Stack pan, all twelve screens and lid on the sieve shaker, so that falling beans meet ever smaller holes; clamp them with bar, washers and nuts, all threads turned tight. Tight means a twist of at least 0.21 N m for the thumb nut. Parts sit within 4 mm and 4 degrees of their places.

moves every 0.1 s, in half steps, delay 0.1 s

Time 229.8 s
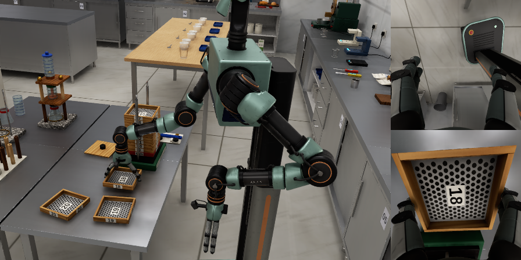C527 R416758632500600500401500516126t500418641i512582641m488582641e491672635 L519727503500600500522500598126t500575645i512426647m488426647e593644486

R473394519
R467392521
R464392523
R464392523
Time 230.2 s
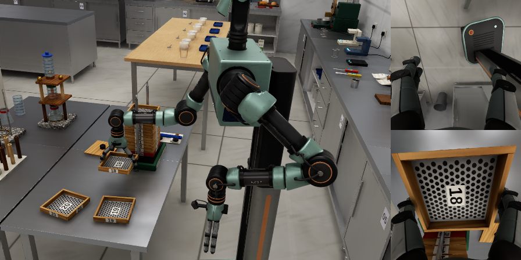C527 R411737636499600500401500516126t500418641i512582641m488582641e490671638 L519727503500600500522500598126t500575645i512426647m488426647e593644486

R466392523
R468394526
R467392530
R468396532
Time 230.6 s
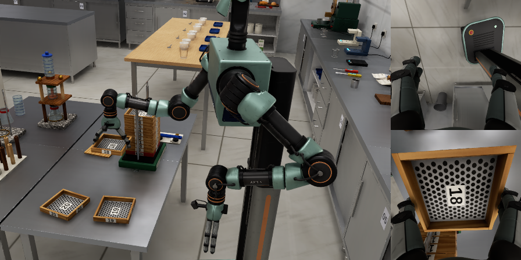C527 R403715641500600500401500516126t500418641i512582641m488582641e482666642 L519727503500600500522500598126t500575645i512426647m488426647e593644486

R467402538
R467406548
R471428559t500531509i500473509m500473509
R474450572
